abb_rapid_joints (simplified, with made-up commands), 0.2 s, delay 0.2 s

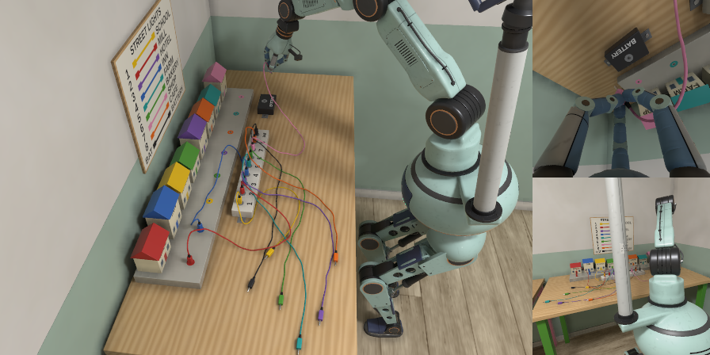R joints 39 35 76 16 43 -71, 524 -400 933, 31 -14 -94, 87 43 22, 1, tips 0 -3 142, 11 4 145, -10 3 145. Torso joints 211. Base. Camera 329 1077 1790, 11 -71 -69, -99 -13 -2
MoveAbsJ [38.6,35.0,75.6,15.6,42.7,-71.5], v10, fine, tool0;
g_MoveTo 1.0;
Set_thumb [0.0,-3.4,142.4];
Set_index [11.1,3.7,144.9];
Set_middle [-10.2,2.9,144.8];
Set_torso [210.7];
Set_base [0.0,0.0,0.0];

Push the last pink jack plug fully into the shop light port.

MoveAbsJ [38.3,45.9,60.8,32.0,45.2,-62.0], v400, fine, tool0;
g_MoveTo 17.7;
Set_thumb [0.0,8.1,134.9];
Set_index [-19.9,-6.3,122.9];
Set_middle [20.9,-7.1,120.8];
Set_base [0.0,0.1,0.0];
